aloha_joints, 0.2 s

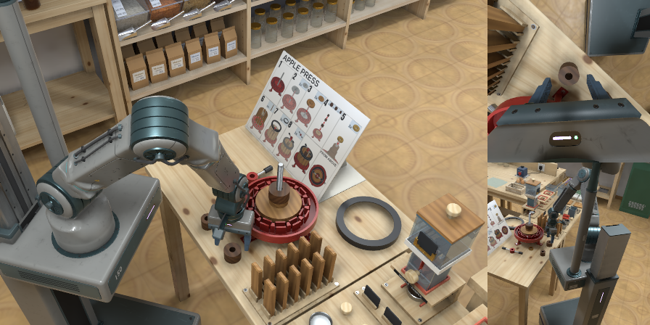R joints 14 41 40 133 -64 28 -13, 400 127 844, 0 0 -100, -100 -4 0, 70. Torso joints 550. Base. Camera 647 -653 1936, -19 69 -70, 97 26 0
[0.251, 0.720, 0.701, 2.315, -1.116, 0.495, -0.231, 0.64, 0.550, 0.000, 0.000, 0.000]

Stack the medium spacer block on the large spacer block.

[0.196, 0.754, 0.636, 2.309, -1.189, 0.456, -0.162, 0.64, 0.550, 0.000, 0.000, 0.000]
